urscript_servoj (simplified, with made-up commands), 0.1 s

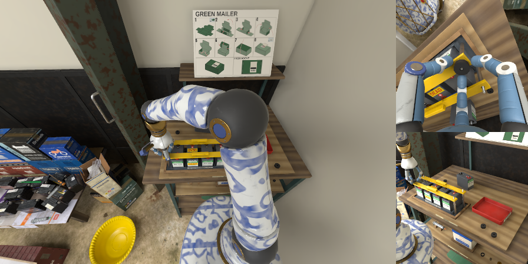R joints -27 21 17 103 -7 57 24, 395 284 991, 0 -1 -100, 92 39 0, 34, tips 0 -25 146, 22 13 147, -22 13 146. Torso joints 526. Base. Camera 19 148 1549, 67 -2 -74, -4 -100 0
servoj([-0.4642, 0.3635, 0.2974, 1.8024, -0.1284, 0.9990, 0.4172])
rq_move(193)
set_thumb([0.000, -0.025, 0.146])
set_index([0.022, 0.013, 0.147])
set_middle([-0.022, 0.013, 0.146])
set_torso([0.526])
set_base([0.000, 0.000, 0.0000])

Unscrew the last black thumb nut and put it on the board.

servoj([-0.5437, 0.3562, 0.1951, 1.8033, -0.0812, 0.9960, 0.9158])
rq_move(192)
set_index([0.022, 0.012, 0.147])
set_middle([-0.021, 0.012, 0.146])
set_base([0.000, 0.000, 0.0001])
